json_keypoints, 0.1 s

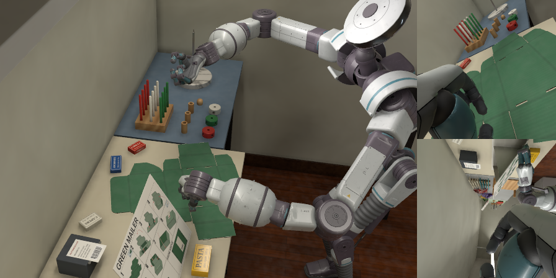R 824 -123 1305, 63 45 63, 9 77 -63, 8, tips 24 38 133, 26 78 135, 8 54 93. L 803 195 895, 7 -10 -99, -16 98 -11, 8, tips 24 -38 134, 27 -78 136, 8 -54 93. Base. Camera 1010 1578 2243, -16 -79 -60, -99 17 3
{"right": {"points": [748.5, -176.6, 1228.7, 822.8, -133.6, 1313.6, 825.4, -112.1, 1295.8], "thumb": [24.3, 37.7, 133.2], "index": [26.3, 78.4, 135.1], "middle": [8.3, 54.1, 93.2]}, "left": {"points": [794.3, 206.8, 1014.1, 800.8, 208.9, 893.5, 805.2, 181.3, 896.5], "thumb": [24.4, -37.9, 133.7], "index": [26.6, -78.3, 135.7], "middle": [8.4, -54.4, 93.4]}, "base": [0.0, 0.0, 0.000]}

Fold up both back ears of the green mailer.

{"right": {"points": [762.8, -186.3, 1179.8, 866.4, -163.5, 1237.6, 866.4, -140.3, 1221.7], "thumb": [24.2, 37.7, 132.9], "index": [26.0, 78.0, 135.4], "middle": [8.3, 54.2, 93.7]}, "left": {"points": [794.1, 206.6, 1014.2, 800.6, 208.6, 893.6, 804.9, 181.2, 896.6], "thumb": [24.3, -38.0, 133.7], "index": [26.6, -78.2, 135.8], "middle": [7.7, -54.5, 93.0]}, "base": [0.0, 0.1, 0.000]}
